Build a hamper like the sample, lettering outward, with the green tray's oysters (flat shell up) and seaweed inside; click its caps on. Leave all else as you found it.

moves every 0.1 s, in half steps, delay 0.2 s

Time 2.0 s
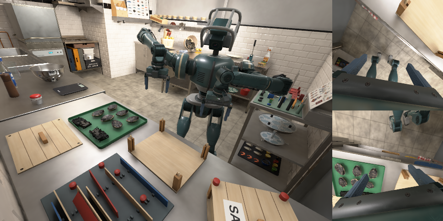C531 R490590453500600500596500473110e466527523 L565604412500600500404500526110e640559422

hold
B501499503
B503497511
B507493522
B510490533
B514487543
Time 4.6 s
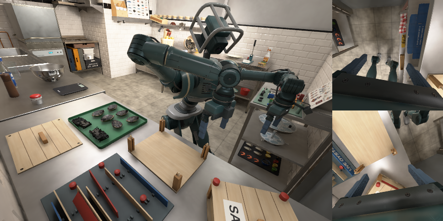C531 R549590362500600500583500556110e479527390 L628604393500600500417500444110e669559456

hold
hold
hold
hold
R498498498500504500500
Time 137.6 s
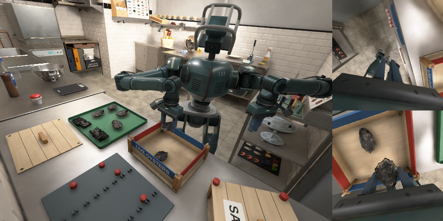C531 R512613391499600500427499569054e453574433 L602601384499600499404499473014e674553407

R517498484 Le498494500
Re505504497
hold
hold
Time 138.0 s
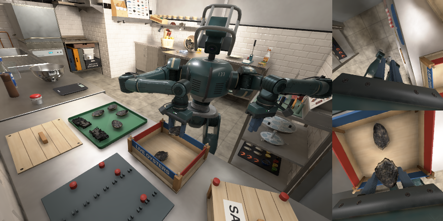C531 R517612386500600499426500567054e457573429 L602600384499600499404499473014e674553407

hold
R500498500
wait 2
R502518500
R502538502
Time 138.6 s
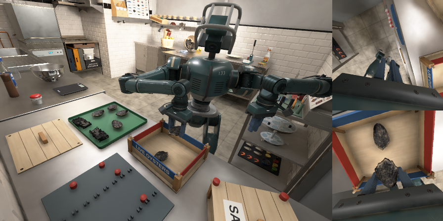C531 R517613386500600500426500567054e457574429 L602601384499600499404499473014e674553407

R500562502
R500576500
R502576500500500498500
R500566500
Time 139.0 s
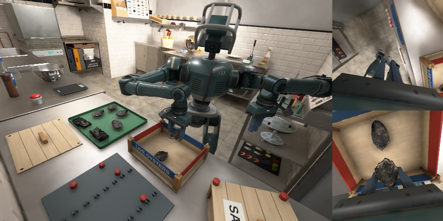C531 R517622386499600500426500567054e457579430 L602601384499600499404499473014e674553407

R500548500
R500532500
R500514500
hold
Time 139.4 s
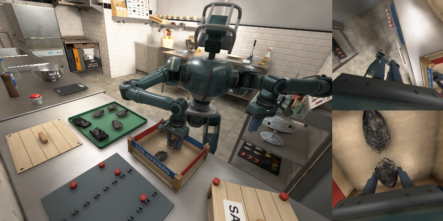C531 R517635386500600500426500567054e457584431 L602601384499600499404499473014e674553407

hold
R500500500500500500510
R500500500500500500508
hold
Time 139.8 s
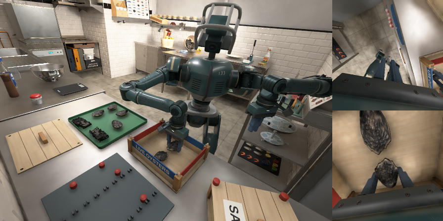C531 R517636386500600500426500567055e457585431 L602601384499600499404499473014e674553407

hold
hold
hold
R500484500
R500464500
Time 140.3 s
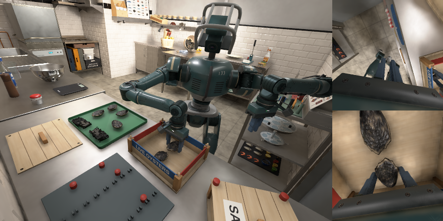C531 R517636386500600500426500567062e457585431 L602601384499600499404499473014e674553407

R498440502
R491428509500502500503
R472430524
R451444541
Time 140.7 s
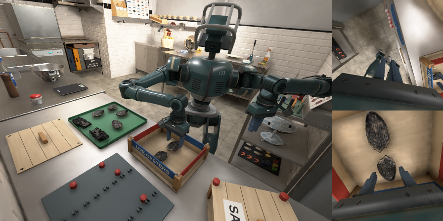C531 R516625387500600499426501568065e456580431 L602601384499600499404499473014e674553407

R435468557502502500500
R423490565502502502504
R421500569500502502500
R421500569500502500500
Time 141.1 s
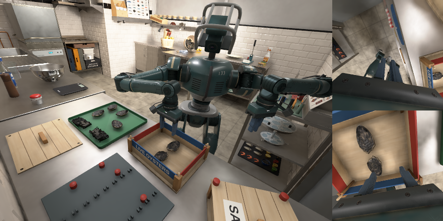C531 R504617398500600500427500569069e445576444 L602601384499600499404499473014e674553408

R421500569502504500500
R421500569502504500504
R421500569
R419500568500502500503
